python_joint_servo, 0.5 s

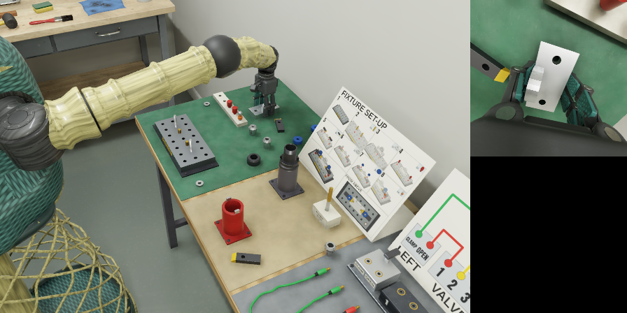R joints 100 19 42 57 127 61 42, 969 -227 871, -1 0 -100, 31 95 0, 56. Torso joints 707. Camera -216 -1115 1894, 57 50 -66, 66 -75 0
arm.servo_j([1.752, 0.337, 0.731, 0.992, 2.215, 1.073, 0.726])
arm.gripper.move(0.056)
torso.move(0.707)

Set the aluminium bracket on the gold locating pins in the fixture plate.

arm.servo_j([1.891, 0.395, 0.719, 1.196, 2.188, 1.076, 0.662])
arm.gripper.move(0.046)
